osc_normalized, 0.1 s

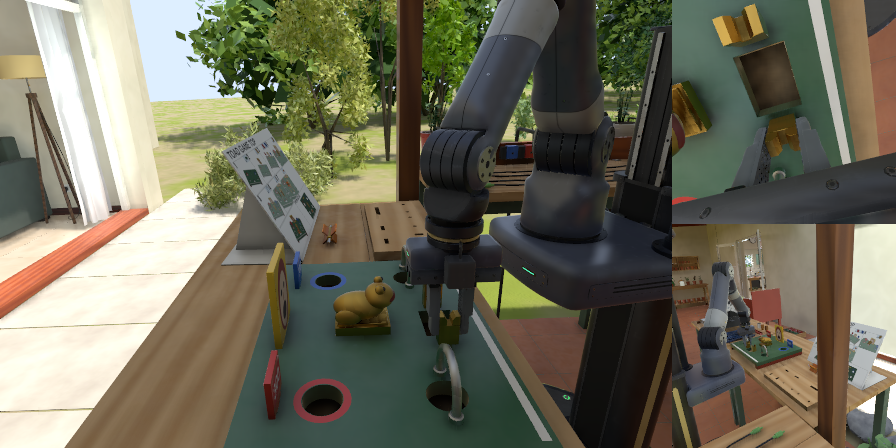R 396 242 74, 0 1 -100, -99 15 0, 28. Base. Camera 599 677 393, -12 -93 -34, -99 14 -5

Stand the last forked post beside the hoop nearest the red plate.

[0.000, 0.000, 0.000, 0.001, -0.007, 0.001, 1.00, 0.000, 0.000, 0.000]
